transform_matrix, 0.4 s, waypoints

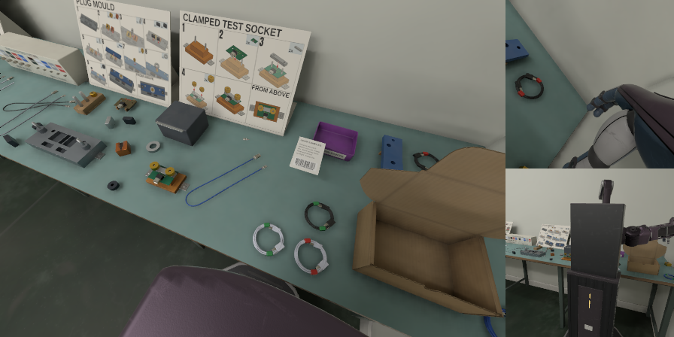R 550 -455 205, 2 -14 -99, 99 17 0, 71, tips 13 -2 105, 20 81 105, 5 81 105, -8 33 56, -18 33 50. Base. Camera 116 25 498, 51 22 -83, 40 -92 0
matrix: -0.171 0.985 0.020 0.550 0.975 0.172 -0.139 -0.455 -0.140 -0.004 -0.990 0.205; gripper: 0.071; thumb: 0.013 -0.002 0.105; index: 0.020 0.081 0.105; middle: 0.005 0.081 0.105; ring: -0.008 0.033 0.056; little: -0.018 0.033 0.050
base: 0.000 0.000 0.000

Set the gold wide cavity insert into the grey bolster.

matrix: -0.061 0.998 0.007 0.533 0.987 0.061 -0.146 -0.474 -0.146 -0.002 -0.989 0.133; gripper: 0.070; middle: 0.005 0.080 0.105; ring: -0.009 0.034 0.056; little: -0.017 0.033 0.050
